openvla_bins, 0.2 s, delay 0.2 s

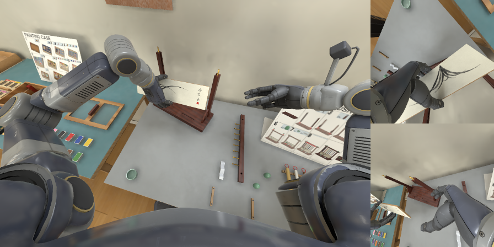R 224 -85 427, -89 17 43, 32 -46 83, 82, tips 15 -2 125, 24 95 126, 7 95 125, -10 40 66, -21 39 60. L -87 -144 518, 42 -39 82, 12 -87 -48, 85, tips 16 2 124, 21 -98 125, 4 -97 125, -12 -98 122, -28 -93 108. Base. Head 0 57. Camera 675, 0 -54 -84

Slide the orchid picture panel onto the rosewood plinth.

128 128 128 128 128 128 220 128 128 128 128 128 128 128 128 128 128 128 128 128 128 128 139 94 129 154 139 131 185 128 128 128 128 128 128 128 128 128 128 128 128 128 128 128 128 128 128 128 128
